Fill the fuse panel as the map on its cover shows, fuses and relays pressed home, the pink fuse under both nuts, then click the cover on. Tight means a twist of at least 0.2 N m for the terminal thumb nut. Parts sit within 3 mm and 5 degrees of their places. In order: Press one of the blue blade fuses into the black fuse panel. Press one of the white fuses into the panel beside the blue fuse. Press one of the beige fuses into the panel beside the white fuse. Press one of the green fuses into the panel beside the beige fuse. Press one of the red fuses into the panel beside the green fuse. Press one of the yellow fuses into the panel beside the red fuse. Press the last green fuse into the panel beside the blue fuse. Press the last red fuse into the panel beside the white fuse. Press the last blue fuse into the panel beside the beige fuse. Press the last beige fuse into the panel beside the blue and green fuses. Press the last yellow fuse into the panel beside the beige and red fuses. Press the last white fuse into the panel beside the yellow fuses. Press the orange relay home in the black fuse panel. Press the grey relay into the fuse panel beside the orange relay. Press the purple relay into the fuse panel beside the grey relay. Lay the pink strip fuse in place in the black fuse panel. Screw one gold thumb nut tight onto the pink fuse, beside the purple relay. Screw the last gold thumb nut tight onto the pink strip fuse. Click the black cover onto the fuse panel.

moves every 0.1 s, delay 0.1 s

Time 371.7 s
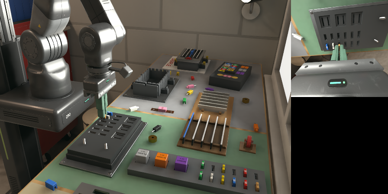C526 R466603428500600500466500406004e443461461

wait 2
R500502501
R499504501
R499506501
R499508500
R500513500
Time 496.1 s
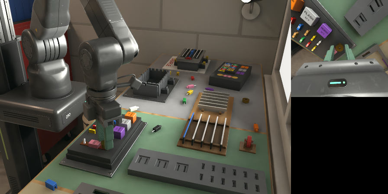C526 R473604393500600500561500421033e450470441

hold
hold
R499499501500500500467
hold
hold
hold
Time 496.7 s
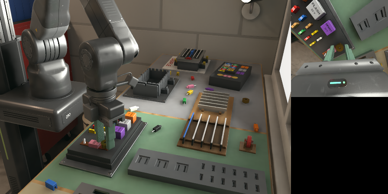C526 R473604393500600500569501427025e450470441

hold
hold
R500500501500504500500
R500499501499525500500
R500499501499547500500
R500499501500557499500
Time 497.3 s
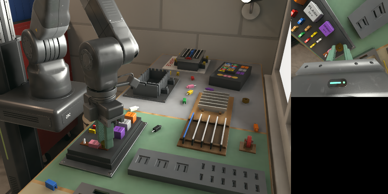C526 R473604393500600500557500418024e450470441

R500499501499560499500
R500499501499560500500
R500499501500560500500
R500499501500560500500
R499499500500560500500
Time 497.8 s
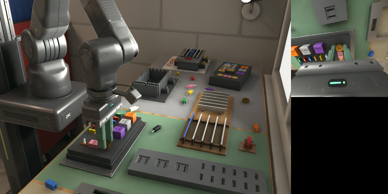C526 R473604393500600500452500412024e450470441

R499499500500559500500
R499499500500559500500
R499499501500560500500
R499499501500560500500
R499499501500560500500
